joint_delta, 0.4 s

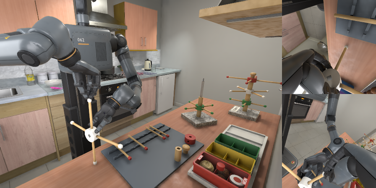R joints 19 77 -19 111 -66 81 109, 402 -208 317, 0 1 -100, -17 99 1, 0, tips 16 41 123, 24 52 124, 6 50 124, -13 41 61. L joints 20 13 -46 88 -112 62 -1, 396 -199 148, 36 -90 -26, 73 10 67, 45, tips 17 -11 124, 26 -73 124, 6 -73 125, -14 -43 56. Torso joints 832. Base. Camera 872 -457 474, -62 72 -30, 76 65 0

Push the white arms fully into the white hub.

R499498497498497498497500t501506499i500495499m500498500r500500501 L501499500498501500499485t505455487i499520494m499520493r500500500 B500500500
